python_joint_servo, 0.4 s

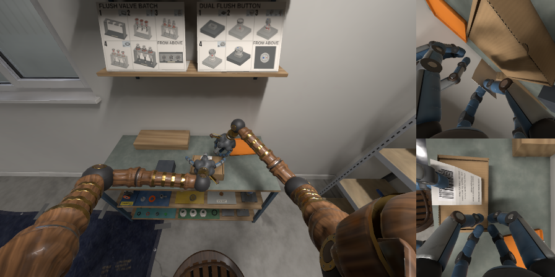R joints 44 44 -68 91 53 -89 87, 753 -172 154, 15 31 -94, 58 -80 -17, 19, tips 0 -19 179, 20 0 178, 0 19 179, -19 0 179. L joints 26 63 -117 112 -7 -80 98, 685 -70 179, 86 -17 -49, -48 10 -87, 0, tips 0 6 178, 120 0 176, 0 -8 177, -127 0 172. Torso joints 448. Base. Camera 120 -13 917, 71 -9 -70, -13 -99 0
right.servo_j([0.764, 0.776, -1.178, 1.583, 0.930, -1.552, 1.519])
right.gripper.move(0.019)
right.move_thumb(0.000, -0.019, 0.179)
right.move_index(0.020, 0.000, 0.178)
right.move_middle(0.000, 0.019, 0.179)
right.move_ring(-0.019, 0.000, 0.179)
left.servo_j([0.452, 1.103, -2.036, 1.952, -0.130, -1.399, 1.708])
left.gripper.move(0.000)
left.move_thumb(0.000, 0.006, 0.178)
left.move_index(0.120, 0.000, 0.176)
left.move_middle(0.000, -0.008, 0.177)
left.move_ring(-0.127, 0.000, 0.172)
torso.move(0.448)
base.move(0.000, 0.000, 0.000)

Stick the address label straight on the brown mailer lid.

right.servo_j([0.765, 0.775, -1.178, 1.582, 0.930, -1.550, 1.517])
right.gripper.move(0.020)
right.move_middle(0.000, 0.020, 0.179)
right.move_ring(-0.019, 0.000, 0.178)
left.servo_j([0.431, 1.091, -2.029, 1.931, -0.132, -1.394, 1.705])
left.move_thumb(0.000, -0.004, 0.171)
left.move_index(0.119, 0.000, 0.176)
left.move_middle(0.000, 0.005, 0.168)
left.move_ring(-0.127, 0.000, 0.173)
